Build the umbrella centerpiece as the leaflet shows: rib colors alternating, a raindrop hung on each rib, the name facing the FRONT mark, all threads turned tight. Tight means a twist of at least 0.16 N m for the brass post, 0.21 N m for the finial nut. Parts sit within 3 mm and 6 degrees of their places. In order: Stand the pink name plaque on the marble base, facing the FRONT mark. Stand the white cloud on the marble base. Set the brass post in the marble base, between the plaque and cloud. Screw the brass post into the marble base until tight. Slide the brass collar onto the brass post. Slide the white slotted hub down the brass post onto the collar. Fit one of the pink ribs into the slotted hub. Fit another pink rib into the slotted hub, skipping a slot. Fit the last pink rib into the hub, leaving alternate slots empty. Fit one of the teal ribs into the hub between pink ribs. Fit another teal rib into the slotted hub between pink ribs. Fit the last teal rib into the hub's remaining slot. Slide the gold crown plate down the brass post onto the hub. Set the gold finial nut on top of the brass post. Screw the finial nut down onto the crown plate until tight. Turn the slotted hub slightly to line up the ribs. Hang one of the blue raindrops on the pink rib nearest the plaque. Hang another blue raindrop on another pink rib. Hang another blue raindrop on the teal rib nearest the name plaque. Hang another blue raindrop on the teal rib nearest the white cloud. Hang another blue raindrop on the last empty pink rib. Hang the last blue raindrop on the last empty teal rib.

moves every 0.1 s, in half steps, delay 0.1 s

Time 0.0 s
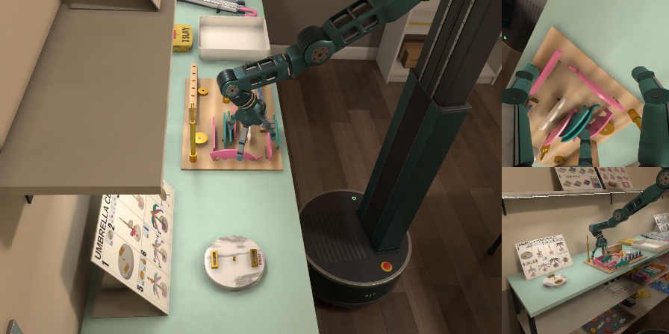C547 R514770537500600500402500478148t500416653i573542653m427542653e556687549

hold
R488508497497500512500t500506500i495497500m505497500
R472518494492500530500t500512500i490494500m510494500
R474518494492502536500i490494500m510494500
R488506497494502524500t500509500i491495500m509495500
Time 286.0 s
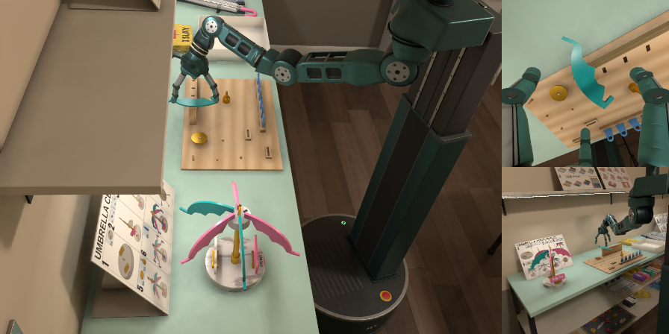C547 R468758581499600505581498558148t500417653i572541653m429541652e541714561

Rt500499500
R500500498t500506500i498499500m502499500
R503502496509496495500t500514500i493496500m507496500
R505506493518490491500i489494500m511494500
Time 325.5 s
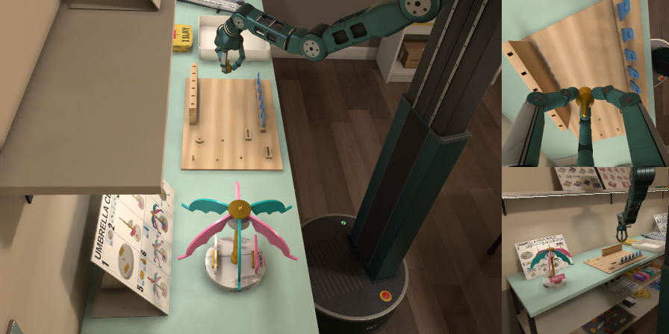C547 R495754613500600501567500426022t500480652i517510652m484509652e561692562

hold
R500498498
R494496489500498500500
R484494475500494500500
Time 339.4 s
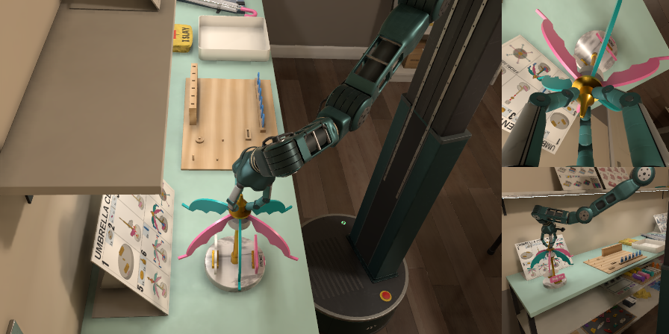C547 R507725434479598499533506406023t500481653i518510652m483510653e566677469

R501498504498402500500t500499499i502501499m498501499
R499500504500398502500t500499499i503501500m498501499
R497500504500400502500t500498499i503502500m497502500
R496500501500400500500t500497499i502501500
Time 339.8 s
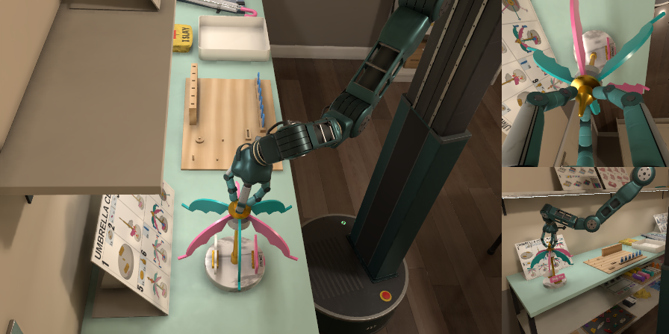C547 R507725434484598487581505442028t500477653i519511652m481511652e571691479

R496500501500400500500
R498502502500398500500t500499500
R498500502500398500500
R495498503498406502500
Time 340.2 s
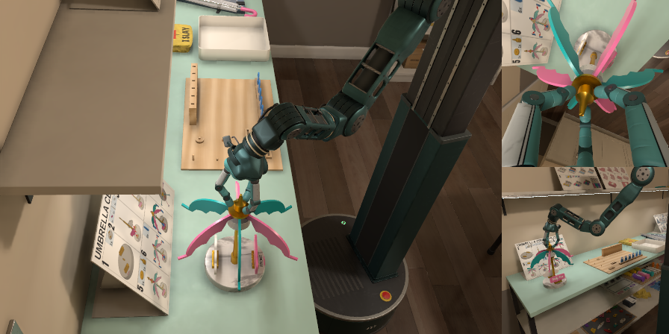C547 R507725434497598480599505509033t500474652i521512652m479512653e570697488

R495498503498440502500i501500501
R498500502498476500500
R500500498
hold
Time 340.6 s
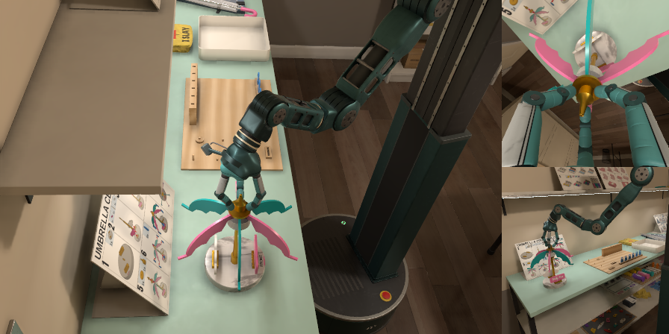C547 R507725434505598480586506551033t500475652i522513653m479512653e567697491

Rt500502500i497498500m503498500
Rt500504501i495497500m505497500
hold
Rt500505500i495497500m505497500
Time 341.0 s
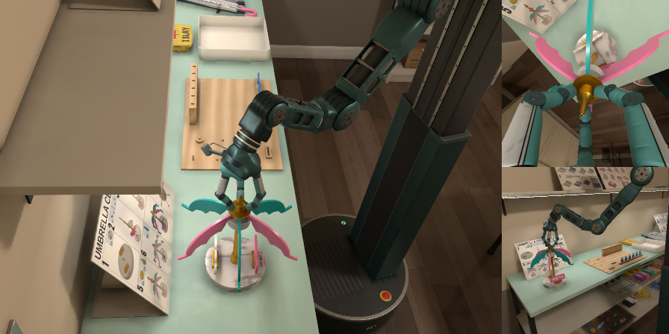C547 R507725434505598480586506551029t500476652i520512653m481511653e567697491

R500502500500508500500t500506499i499500499m501499499
R502502498500540500500t500504499i495497498m504497498
R504502499500574500500t500507496i489494494m510494494
R507500497500594500500t500511495i484491492m516491492
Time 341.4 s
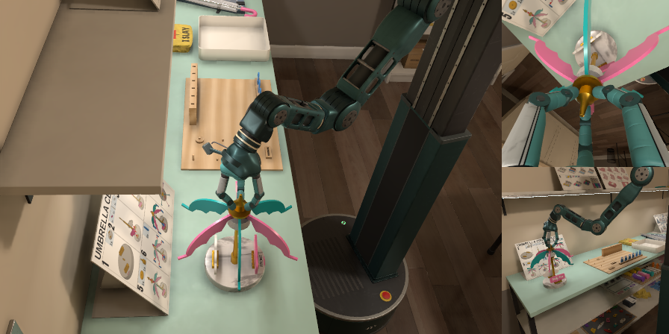C547 R507725434503598479591506542025t500480653i519511653m482510653e568697491

R507500497500600500500t500512494i483491491m517491491
R505500497500602500500i484491492
R503498496500602500500
R503498494502602498500
